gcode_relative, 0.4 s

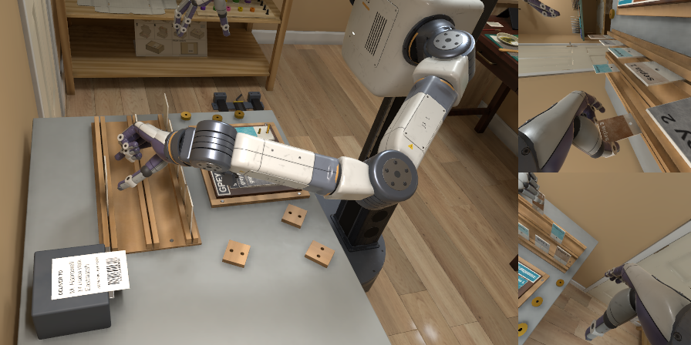R 520 -115 192, 0 0 -100, 100 0 0, 96, tips 15 -12 123, 21 106 124, 4 106 125, -13 107 122, -28 104 102. L 750 262 101, 77 -2 -64, 2 100 -1, 42, tips 16 -7 125, 15 -86 125, 6 -43 74, -10 -40 66, -21 -40 59. Camera 799 936 731, -33 -67 -67, -94 29 17

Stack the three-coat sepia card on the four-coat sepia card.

T2 G91 G1 X12.2 Y-1.2 Z-9.7 A0.5 B-0.1 C-0.5 S42.4
